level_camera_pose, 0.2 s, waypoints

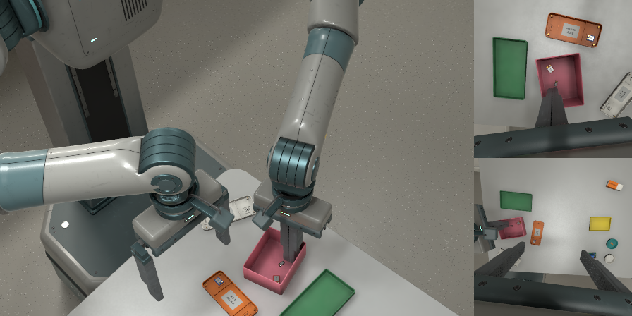R -142 1057 630, 0 100 0, -73 0 -69, 128. L 19 1261 765, -2 100 -4, -87 0 49, 0. Camera 1278, -5 78 62, 100 6 0
R465764408500600500427500431128 L505815441498600496413500549000

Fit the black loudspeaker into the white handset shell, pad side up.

L503815442498600496413500549005
